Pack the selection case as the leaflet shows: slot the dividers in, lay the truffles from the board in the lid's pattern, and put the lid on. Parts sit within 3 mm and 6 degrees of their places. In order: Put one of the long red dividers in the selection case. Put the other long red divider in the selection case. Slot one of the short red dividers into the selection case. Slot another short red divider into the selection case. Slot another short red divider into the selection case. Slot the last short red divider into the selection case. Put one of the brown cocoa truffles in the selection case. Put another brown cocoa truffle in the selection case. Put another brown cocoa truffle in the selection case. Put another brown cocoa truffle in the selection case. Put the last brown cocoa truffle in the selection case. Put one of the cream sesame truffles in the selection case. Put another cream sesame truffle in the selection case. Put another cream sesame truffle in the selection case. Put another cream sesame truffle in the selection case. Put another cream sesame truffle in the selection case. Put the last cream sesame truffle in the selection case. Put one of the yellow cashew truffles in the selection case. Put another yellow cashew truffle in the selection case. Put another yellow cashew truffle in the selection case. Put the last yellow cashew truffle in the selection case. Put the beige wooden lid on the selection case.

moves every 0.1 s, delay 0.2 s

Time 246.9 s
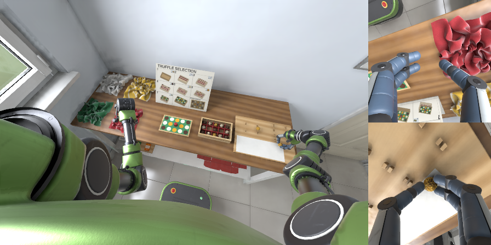C561 R665716329500600500557500418015t500483645i512515646m488514646e610628267 L417689359500600500419500559032t500525645i512476646m488476647e449653266

R466465507500496500500m500495498
R449479511500495500500t500507498i500496499m500494498
R437491515499493500500i500495499m500493498
R433497516499493500500t500508497i500495498
R432498517500493500500i500494498
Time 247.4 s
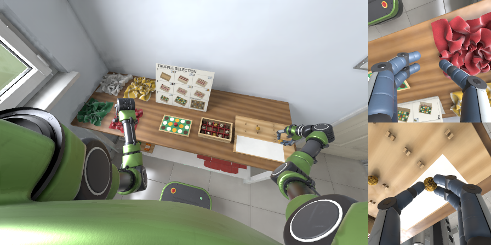C561 R656703332501600500560500420014t500483645i512515646m488514646e600636263 L417689359500600500419500559032t500525645i512476646m488476647e449653266

R432499516500493500500
R433499516500492500500
R433500516500492500500
R433500516500492500500
R433500516500493500500
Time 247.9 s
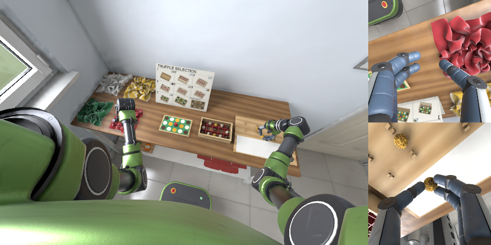C561 R628702339501600499568499427014t500484645i512515646m488514647e584644260 L417689359500600500419500559032t500525645i512476646m488476647e449653266

R433499516500493500500
R433499516499493501500
R433499516500493501500
R433500516500492500500
R433500516500492500500
